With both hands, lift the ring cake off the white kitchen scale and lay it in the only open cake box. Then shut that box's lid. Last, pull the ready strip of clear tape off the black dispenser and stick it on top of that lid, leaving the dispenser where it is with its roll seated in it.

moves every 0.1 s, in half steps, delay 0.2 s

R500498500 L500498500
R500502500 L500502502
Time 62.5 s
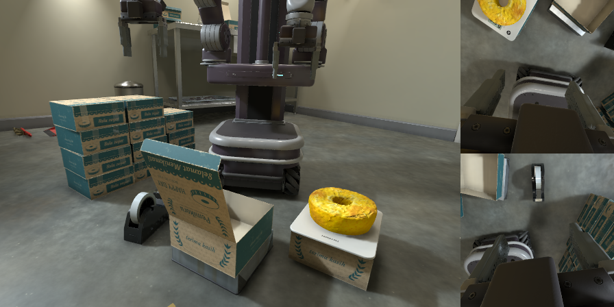C518 R441490436500600500401500516094e466400491 L545504437500600499401500516094e565400485

R502512502e500514500 L502512502e500514500
R502524502e500528502 L502526502e500528500
R502536500e500540500 L502538500e500540500
R500546500e498544498 L500548500e499546496
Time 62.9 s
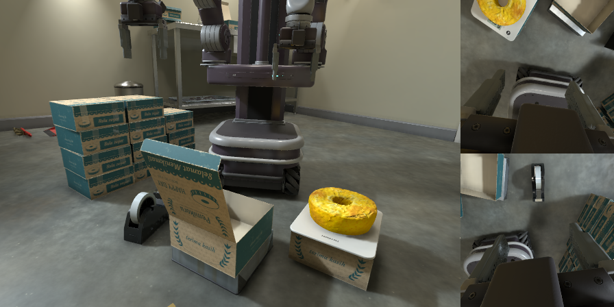C518 R441492436500600500401500516094e466401491 L545506437500600500401500516094e565401485

R500552502e499546496 L500552500e499548496
R500546502e498544498 L500546502e498544498
R502540500e500542500 L500540500e500540500
R502540500e500542500 L500540500e500542500
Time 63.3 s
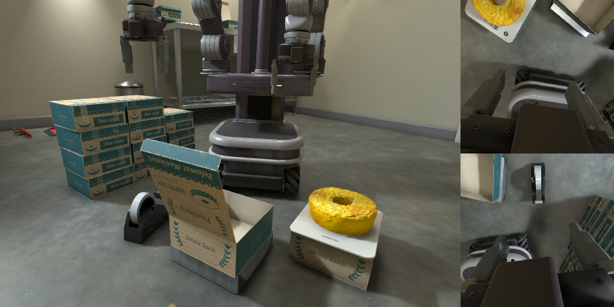C518 R441503436500600500401500516094e466410490 L545516437500600500401500516094e564410484

R500540500e500542500 L502542500e500542500
R500540502e500542500 L502540500e500542500
R500540502e500542500 L500540500e500542500
R502538502e500542500 L500538502e500542500
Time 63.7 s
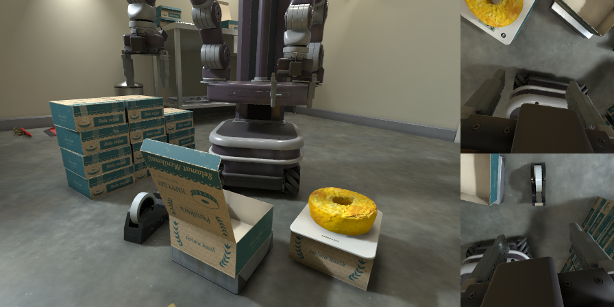C518 R441511436500600500401500516094e466419490 L545525437500600500401500516094e564419484

R502538500e500542500 L500538502e500540500
R500538500e500542500 L500538500e500542500
R500540500e500542500 L500540500e500542500
R500538502e500542500 L502538500e502542502
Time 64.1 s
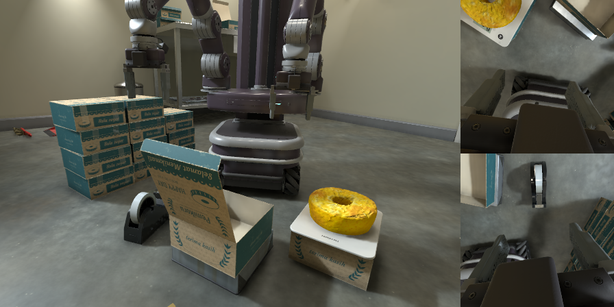C518 R441520436500600500401500516094e466428490 L545533437500600500401500516094e564428484

R502530500e501540504 L502530500e503538505
R500516500e501528504 L500516500e503526507
R500504500 L500506502
hold
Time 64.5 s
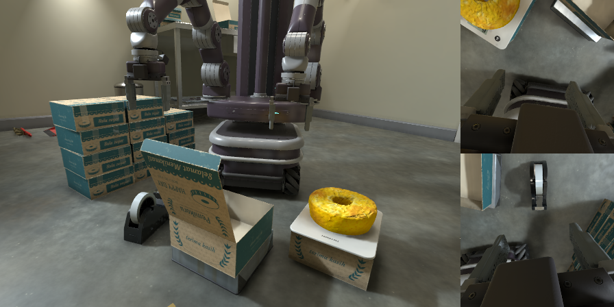C518 R441528436500600500401500516094e466437491 L545541436500600499401500516094e565436485

hold
hold
hold
R518502499500496500500 L509502493500508500500
R539508496498490500500 L518504485498516500500
